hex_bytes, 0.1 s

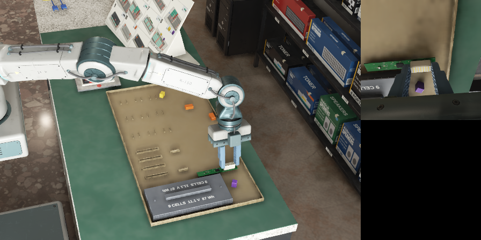R 180 1069 1063, 8 98 -21, 95 -1 31, 33. Base. Camera 1105, 2 65 76, 100 -4 0

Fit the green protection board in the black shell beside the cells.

8A17C47597FF80E78BFFF800800800
